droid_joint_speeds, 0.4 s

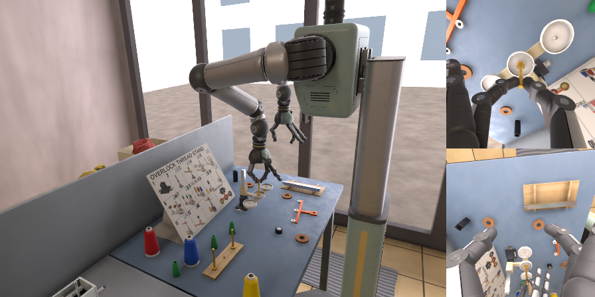R joints 91 69 -116 136 -72 -17 -26, 324 -303 247, 0 0 -100, -100 0 0, 69, tips 0 -44 145, 23 103 129, 0 43 147, -23 100 132. L joints 84 2 -124 112 -60 -19 63, 320 -3 154, 3 0 -100, 69 72 2, 2, tips 0 11 144, 23 -88 141, 0 -9 146, -23 -88 140. Torso joints 925. Base. Camera -169 1039 701, 51 -80 -33, -85 -52 -5

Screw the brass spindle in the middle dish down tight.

[-0.01, 0.00, 0.00, -0.01, 0.01, 0.00, -0.01, 0.45, 0.000, 0.000, 0.000, 0.000, 0.000, 0.000, 0.000, 0.000, 0.000, 0.000, 0.000, 0.000, 0.21, -0.18, -0.24, 0.02, 0.27, 0.11, -1.79, 1.00, 0.000, 0.000, 0.000, 0.000, 0.000, 0.000, 0.000, 0.000, 0.000, 0.000, 0.011, 0.005, 0.002, 0.000, 0.000, 0.000]
